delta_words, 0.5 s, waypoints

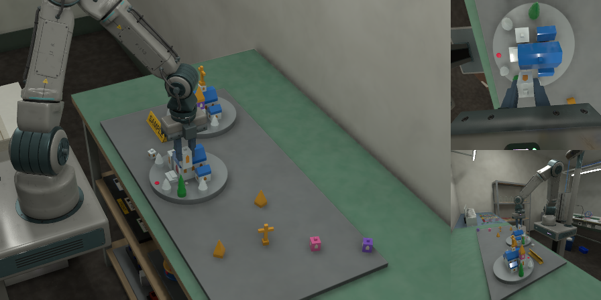R -107 1091 1410, 0 100 0, 89 0 46, 25. Base. Camera 2052, 0 61 79, 100 0 0

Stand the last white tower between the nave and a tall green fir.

R left 1 down 47 near 1 tipaway 0 close 25 B500500500
